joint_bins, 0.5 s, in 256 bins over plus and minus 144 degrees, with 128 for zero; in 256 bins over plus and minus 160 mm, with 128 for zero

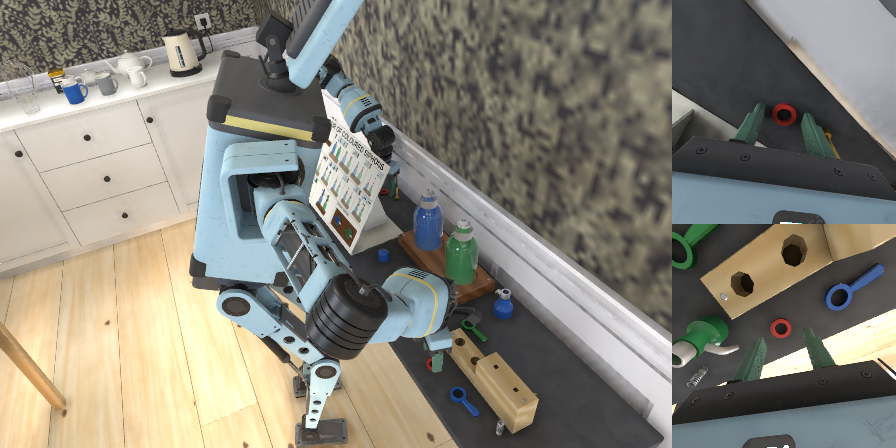R joints 106 76 -123 120 67 -59 48, 334 -392 43, 0 -1 -100, 4 -100 1, 52. L joints 102 65 -122 115 -114 56 -74, 362 346 14, 0 1 -100, 73 -68 -1, 52. Torso joints 451. Base. Camera 141 -1027 941, 2 80 -61, 99 -11 -11

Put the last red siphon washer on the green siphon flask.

128 128 128 128 128 128 128 120 128 128 128 128 128 128 128 0 128 128 128 128
